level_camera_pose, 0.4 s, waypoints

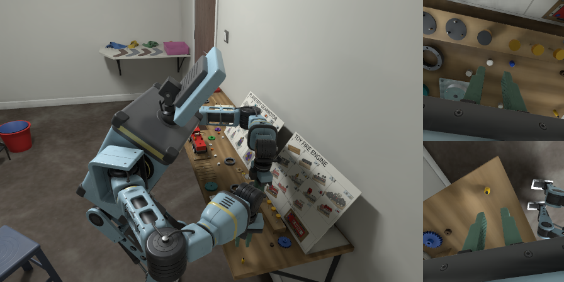R 134 798 660, 0 100 0, -100 0 -1, 24. L 217 765 888, -1 100 0, 24 0 -97, 27. Base. Camera 871, 2 51 86, 100 -4 0
R534700415500600500400500499024 L554691472499600500524500403027 B500500500

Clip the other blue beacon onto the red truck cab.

R535703408 L555699460500600500524500403027
